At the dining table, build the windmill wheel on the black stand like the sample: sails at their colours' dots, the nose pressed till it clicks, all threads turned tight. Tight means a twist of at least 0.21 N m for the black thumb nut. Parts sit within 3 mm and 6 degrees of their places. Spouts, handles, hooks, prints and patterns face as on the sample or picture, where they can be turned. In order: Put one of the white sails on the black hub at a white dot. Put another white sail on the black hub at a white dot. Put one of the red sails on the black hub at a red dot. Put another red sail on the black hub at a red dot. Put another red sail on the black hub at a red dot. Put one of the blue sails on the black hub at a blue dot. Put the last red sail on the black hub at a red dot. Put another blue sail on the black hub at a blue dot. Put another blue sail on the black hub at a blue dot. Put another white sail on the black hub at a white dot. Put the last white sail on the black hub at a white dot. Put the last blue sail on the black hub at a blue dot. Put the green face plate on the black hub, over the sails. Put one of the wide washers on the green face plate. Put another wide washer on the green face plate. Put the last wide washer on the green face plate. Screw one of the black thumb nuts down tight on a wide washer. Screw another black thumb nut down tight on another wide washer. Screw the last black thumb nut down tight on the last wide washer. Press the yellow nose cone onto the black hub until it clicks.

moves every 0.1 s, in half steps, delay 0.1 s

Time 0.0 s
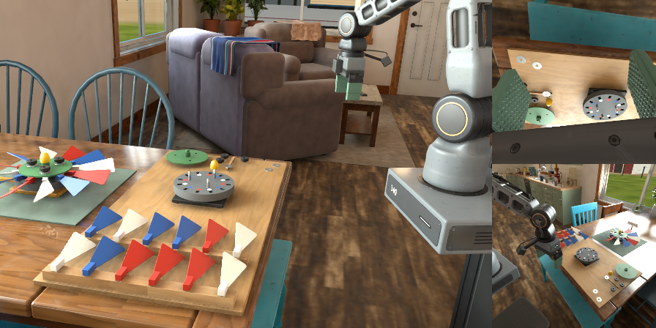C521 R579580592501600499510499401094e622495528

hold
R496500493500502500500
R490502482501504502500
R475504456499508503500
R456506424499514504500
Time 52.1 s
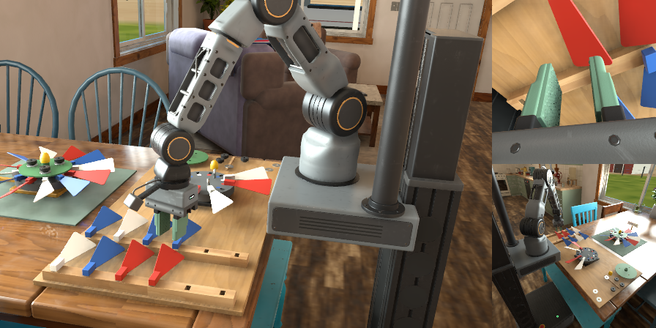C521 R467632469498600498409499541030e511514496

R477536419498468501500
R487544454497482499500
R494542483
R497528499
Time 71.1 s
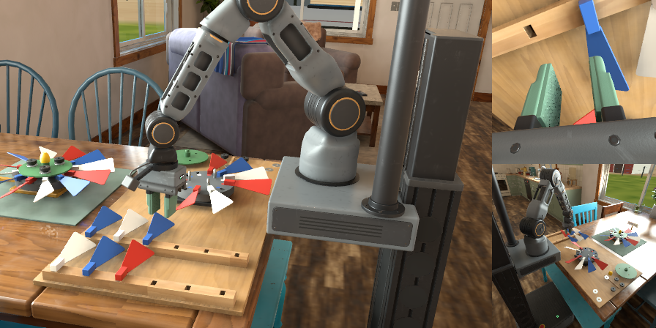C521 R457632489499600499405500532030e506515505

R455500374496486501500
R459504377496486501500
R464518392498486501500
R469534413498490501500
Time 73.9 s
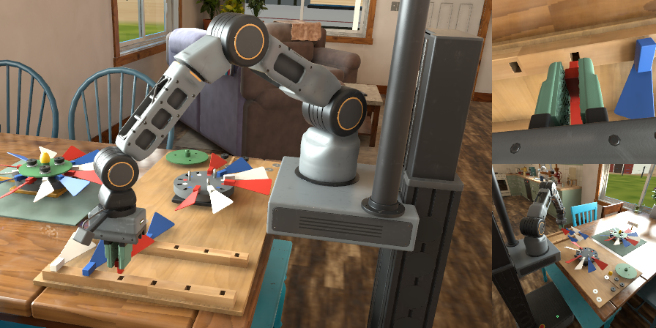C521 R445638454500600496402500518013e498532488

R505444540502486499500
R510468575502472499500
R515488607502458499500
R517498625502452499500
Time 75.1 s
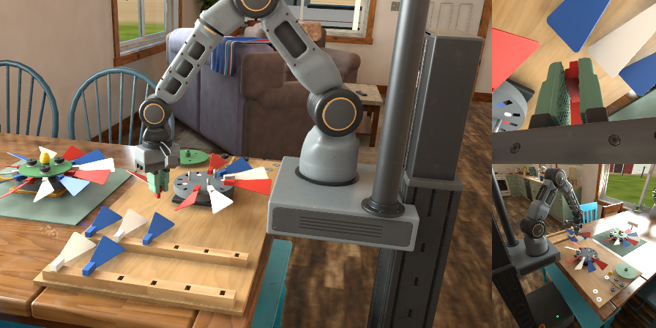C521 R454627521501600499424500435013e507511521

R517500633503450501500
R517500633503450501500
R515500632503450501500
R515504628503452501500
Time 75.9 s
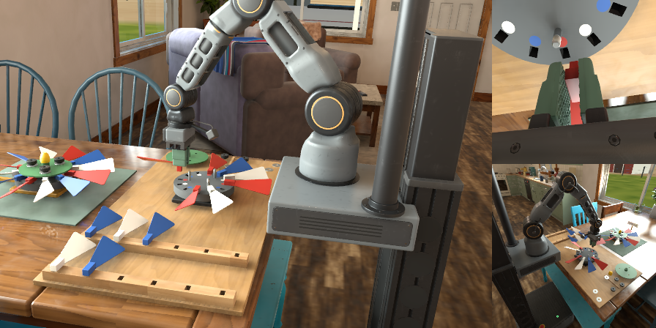C521 R461631570500600499479499402013e509514546

R498530507
R498518501
hold
hold
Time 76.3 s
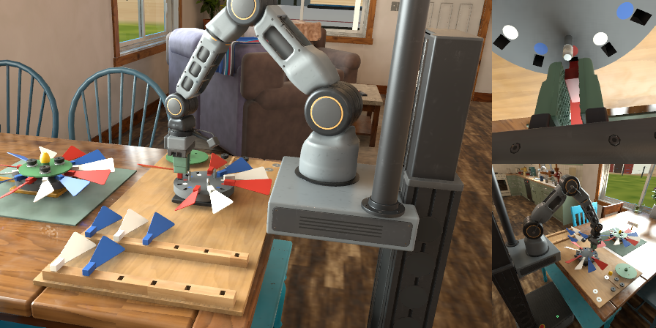C521 R461636572500600500481500402013e506518549

R500500500
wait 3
R501502502
R501506502
R499510503
R498510501
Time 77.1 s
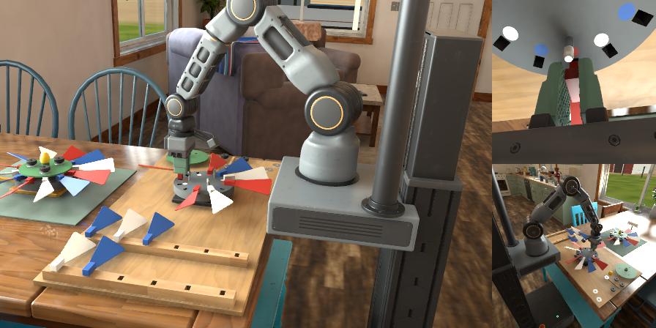C521 R461637572500600500481500402013e506518549

R500510500
R500512500500500500500
R500514500
R498514501
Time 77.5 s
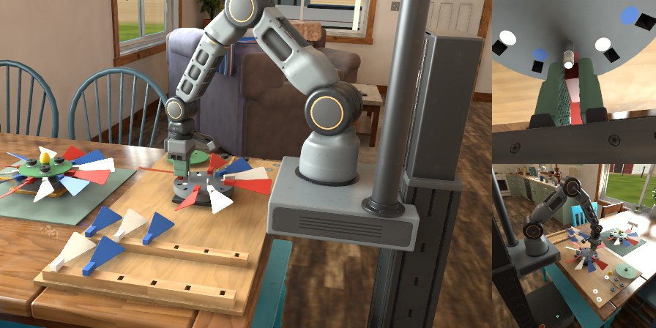C521 R461639572500600500481500402013e505519549

R498516501
R498516501
R501514502
hold
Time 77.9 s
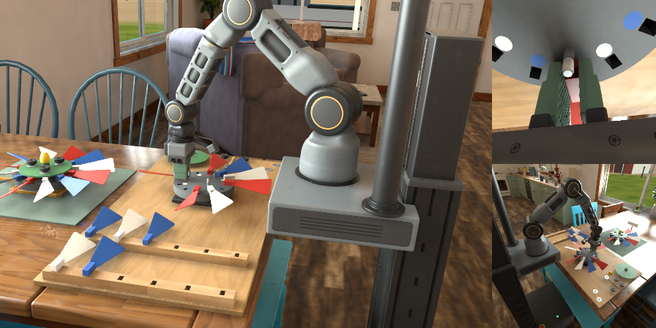C521 R461641572500600500481500402013e503521550

hold
R498504501
R498500501500500500510
R498500501500500500507
hold
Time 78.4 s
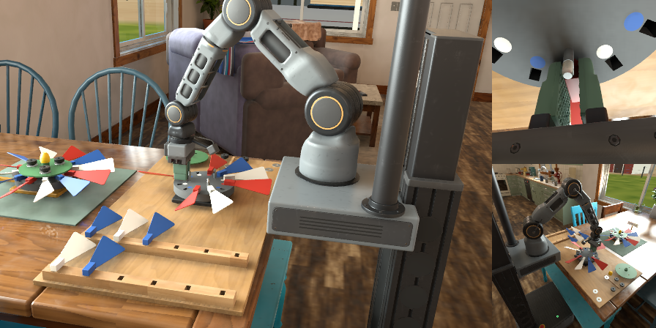C521 R461641572500600500481500402013e503521550

hold
R502498499
R502486499
R500472500
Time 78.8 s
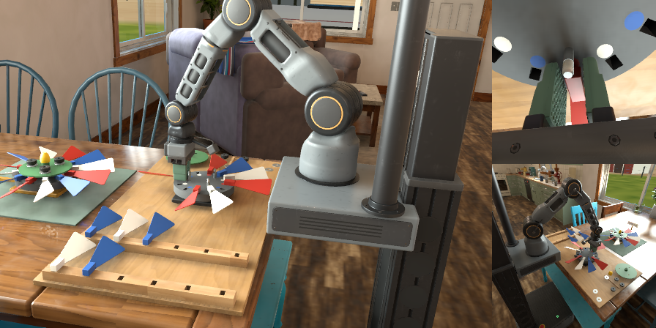C521 R461640572500600500481500402020e504520550

R499458496500502500500
R499454484500510500510
R495470449500528500500
R490490415499546498500
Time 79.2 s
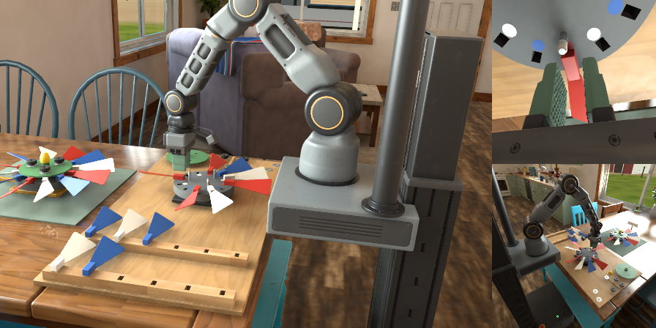C521 R461633570500600500476500403020e507516547

R486500389497558499500
R483500375497566499500
R485500368497572499500
R485500368497572499500
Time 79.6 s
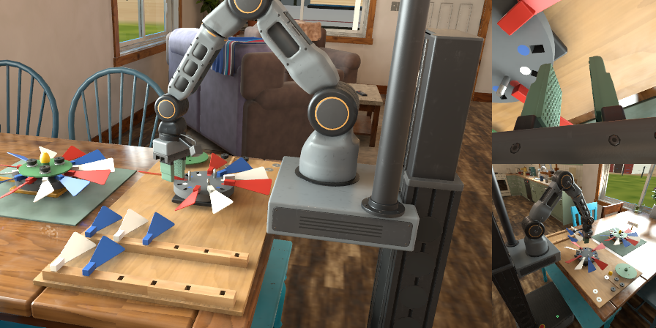C521 R458632545501600500436500423030e506513536

R486500370497572499500
R485500368496572499500
R484500366496572501500
R485502368496572501500
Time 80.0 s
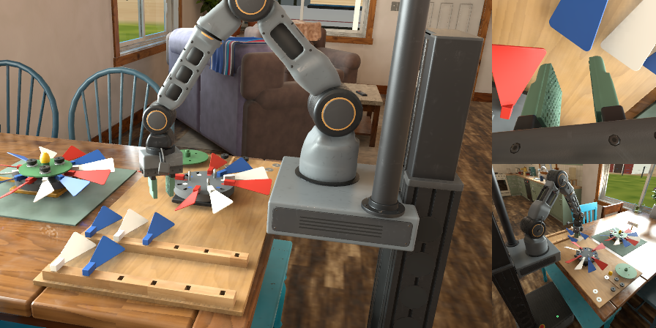C521 R455632518501600498406500466030e504513522

R486510376496568499500
R486520391497560499500
R489536423498542501500
R494548458498522501500
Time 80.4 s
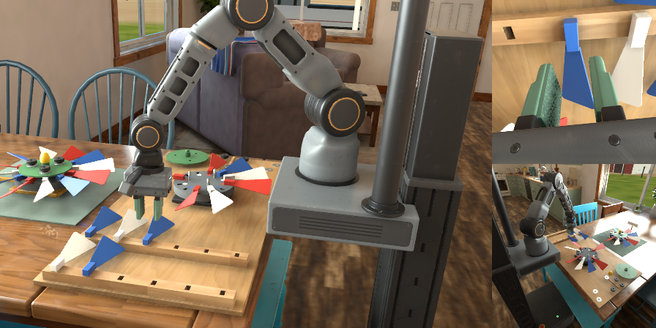C521 R452635493500600497401500512030e502517509

R497540484
R499524496498502501500
hold
hold
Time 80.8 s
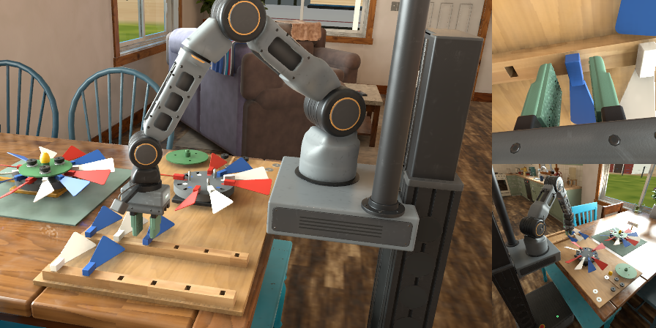C521 R451642490500600497402500518030e498522505

hold
hold
R499510498
R499520498500502500500
R499524498
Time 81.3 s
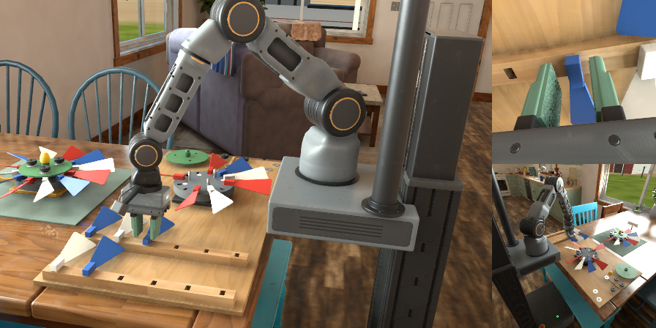C521 R451644490499600496402500518030e497524505

R501522497500500500470
R501514497
hold
hold
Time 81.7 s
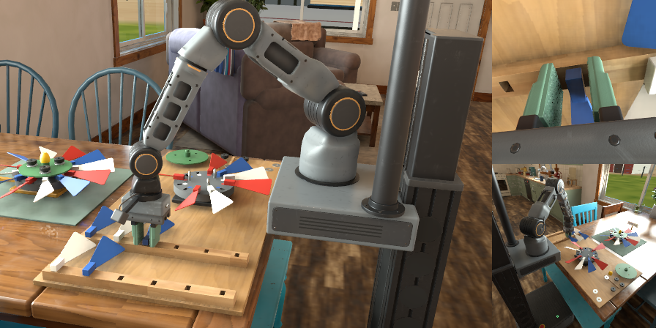C521 R451647489500600496402500518022e495526504

hold
hold
hold
R501494502
R501488502
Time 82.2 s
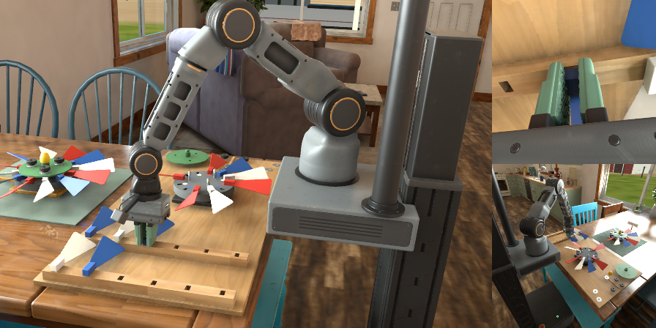C521 R451647489499600496402500518013e495526504

R501478502
R501466502
R501446502
R501430504
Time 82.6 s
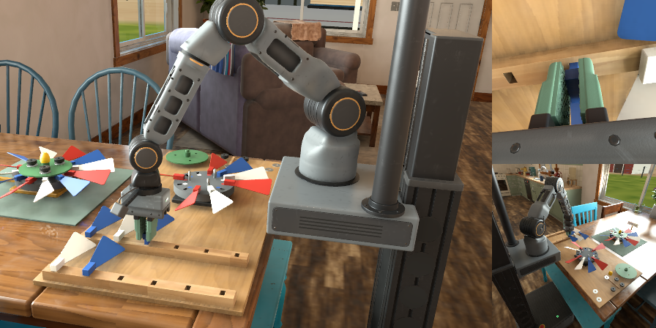C521 R451643489499600496402500518013e498523505

R504432518502494499500
R507444540502488499500
R510468575502476499500
R513488607502466499500
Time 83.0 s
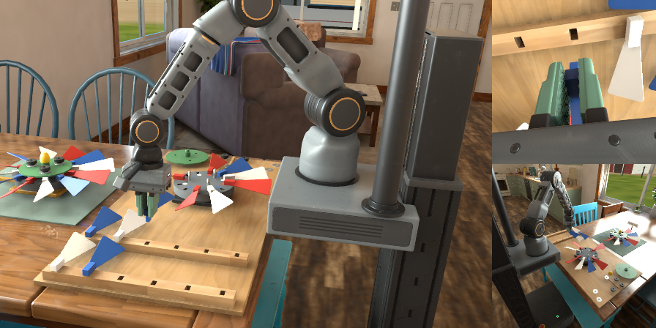C521 R452629493499600497401500514013e505514509

R517500625502460499500
R519502631503458501500
R519500631503456501500
R519500633504456501500
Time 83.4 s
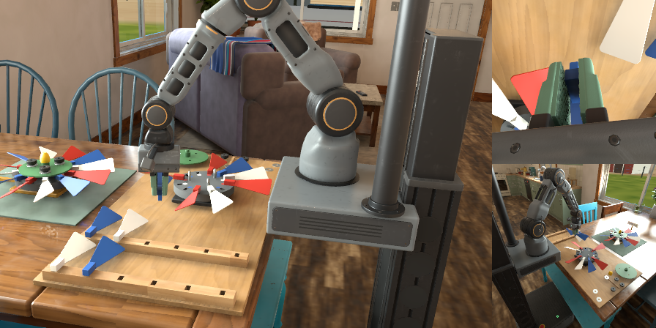C521 R456628521500600497402499482013e508510524

R519500633504456501500
R519500631504458501500
R517500632502458499500
R517502633502456499500
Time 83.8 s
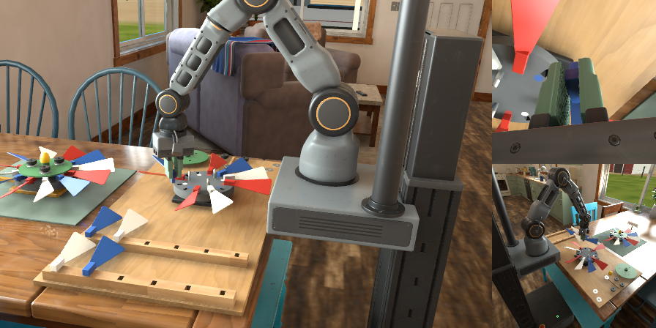C521 R460628546500600499410499456013e510510534

R519502631503458501500
R517506619504462501500
R512520591504470501500
R506534557502480499500
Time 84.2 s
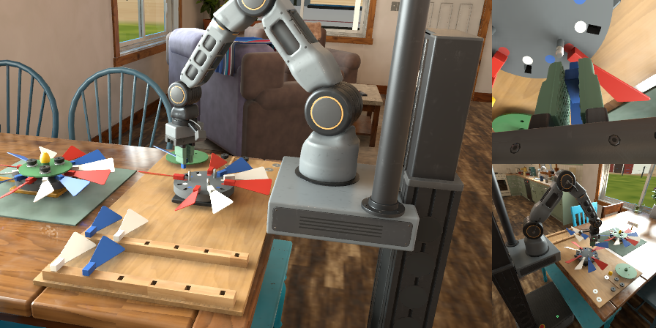C521 R464628573500600499428499431013e511513547

R503538528
R501534508
R498522501
hold
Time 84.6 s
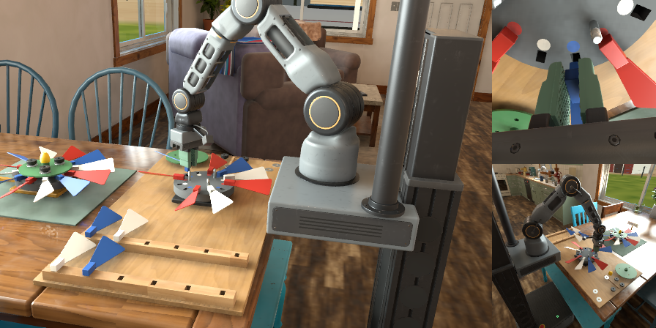C521 R465635580500600500434500425013e509518553

hold
hold
R502500499
R501504497501498502500
R501506497
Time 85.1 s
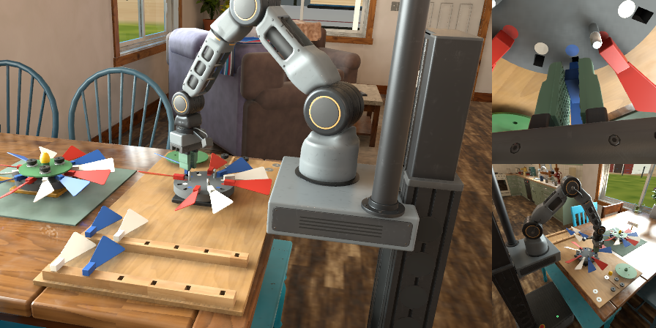C521 R465636580500600500434500425013e508518553

R501510497
R500512500
R500512500
R500510500
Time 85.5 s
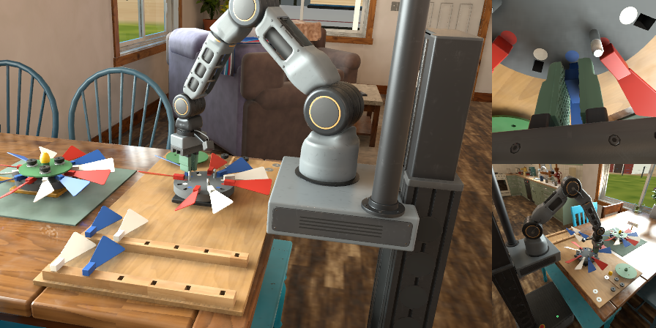C521 R465638580499600500435500424013e507519553

R500512500
R500514500
R500516500
R500516500
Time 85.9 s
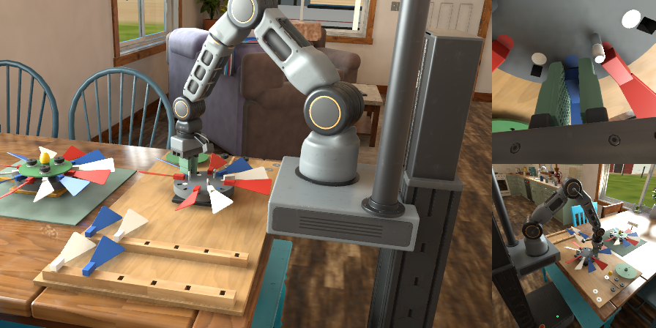C521 R465640580499600500435500424013e506520554

R500512500
hold
hold
R500500500
hold
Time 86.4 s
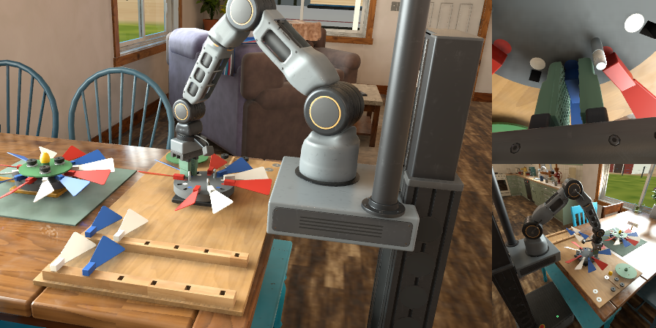C521 R465642580499600500435500424013e506521554

hold
hold
R500500500500500500510
R500500500500500500507
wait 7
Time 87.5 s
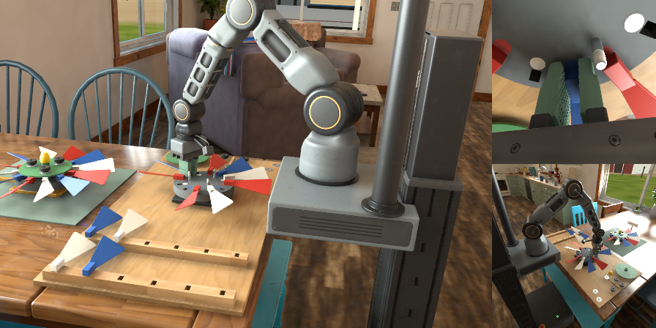C521 R465642580499600500435500424013e506521554

hold
R500498500
R500486500
R499472498
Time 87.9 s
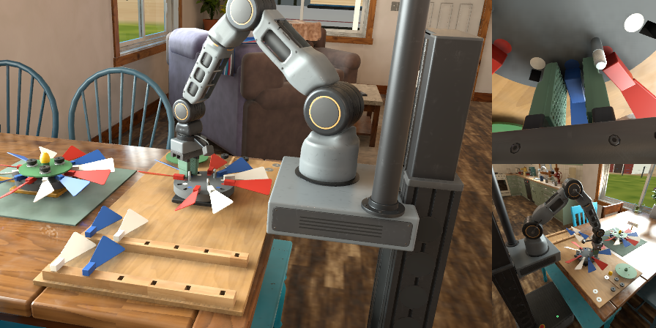C521 R465641580499600500435500424020e506521554

R500456494500502500500
R496452480500504500510
R485468448499512498500
R474490416499520498500
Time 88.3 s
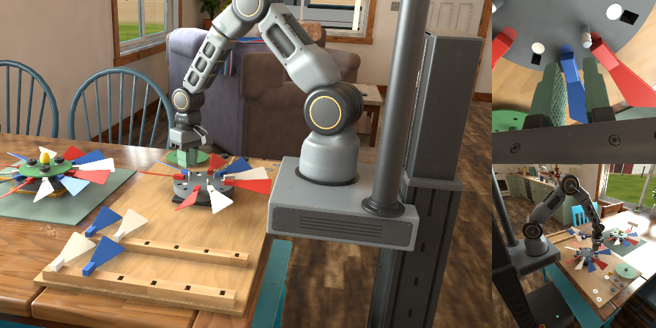C521 R465633577499600500433500426020e509516551

R466500391499526498500
R463500377498530501500
R462500374498532501500
R462500374498530501500
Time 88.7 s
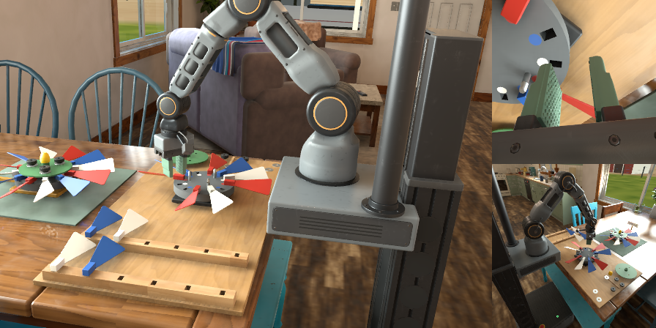C521 R457632553500600500420500441030e506514540

R462500374498530501500
R462500374496530501500
R462500374496530499500
R461500372497532499500
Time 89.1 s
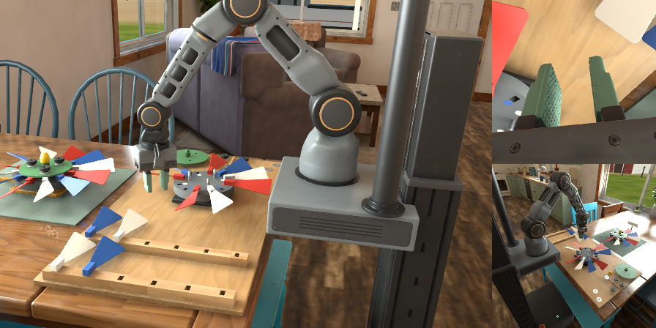C521 R449632527500600499408500460030e502515526

R461500372498532501500
R462500374498530501500
R462500375496530499500
R462502375496530499500
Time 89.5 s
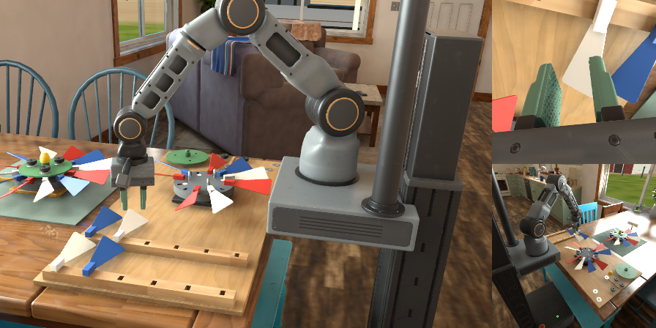C521 R440632497500600499401500485030e498521510

R460500374498530501500
R460500374498530501500
R463506377498530501500
R467516389498528501500
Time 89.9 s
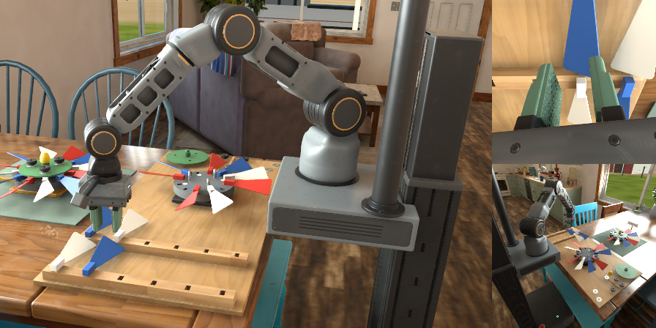C521 R432632473500600498400500504030e495528500

R475536418498520501500
R483548449498512501500
R491542480498506501500
R496526495
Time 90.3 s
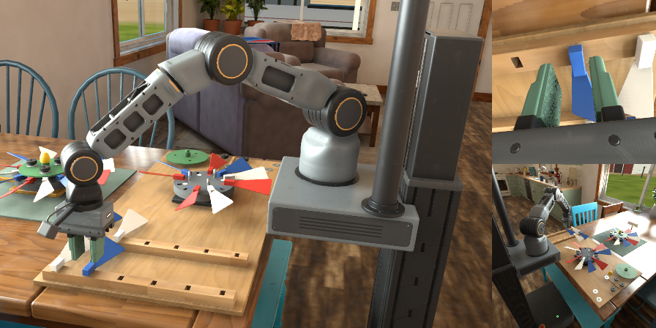C521 R428640457500600498402500517030e491541490

R498512501
hold
hold
R501502502
R500510500
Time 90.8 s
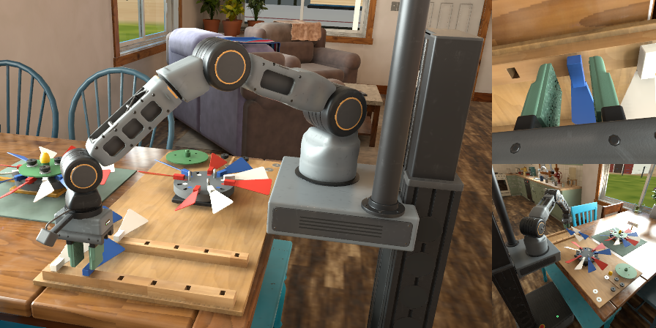C521 R427642457499600497402500518030e490544490

R500518500498502501500
R500522500
R498522501500502500470
R498514501
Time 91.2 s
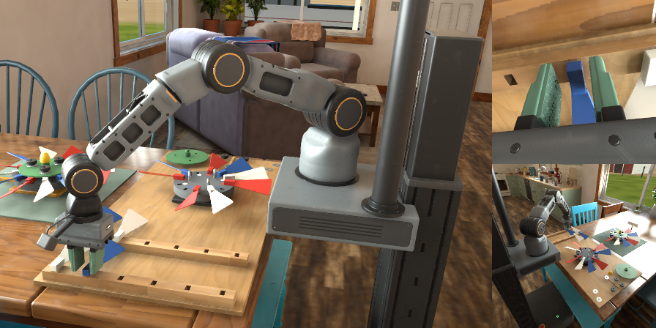C521 R428646457499600496402500519030e490546490

R500504500500500500500
hold
hold
hold
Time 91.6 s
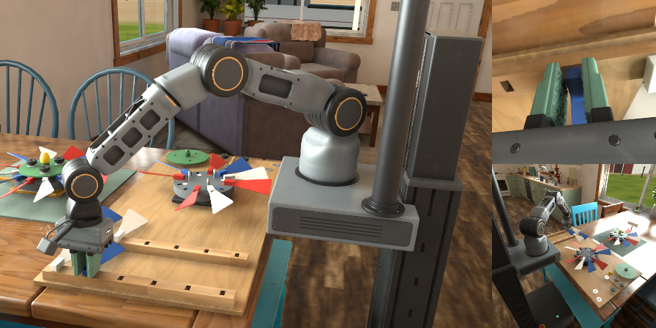C521 R427647457499600497402500519013e489547490

hold
R500496500
R500490500
R500478500
